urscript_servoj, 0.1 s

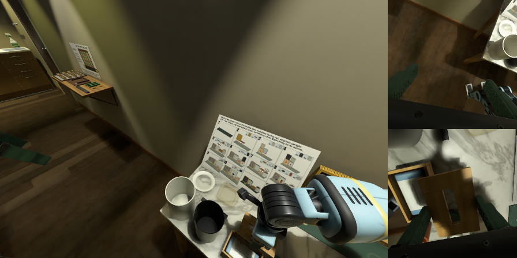R joints 97 45 -104 130 65 -82 28, 334 -181 97, 4 -6 -100, 87 -49 6, 74. L joints 145 99 -92 130 -78 94 -166, 343 421 393, 39 -15 -91, -35 -94 1, 110. Torso joints 461. Base. Camera 165 10 632, 78 9 -62, 12 -99 0
servoj([1.6883, 0.7861, -1.8187, 2.2745, 1.1402, -1.4316, 0.4966]) # right
rq_move(84) # right
servoj([2.5266, 1.7192, -1.6032, 2.2637, -1.3574, 1.6410, -2.8964]) # left
rq_move(0) # left
set_torso([0.461])
set_base([0.000, 0.000, 0.0000])

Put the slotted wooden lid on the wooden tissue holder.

servoj([1.6708, 0.7384, -1.8301, 2.3377, 1.1117, -1.4792, 0.6233]) # right
rq_move(107) # right
servoj([2.5283, 1.7177, -1.6013, 2.2636, -1.3562, 1.6422, -2.8948]) # left
set_base([0.000, 0.000, -0.0002])
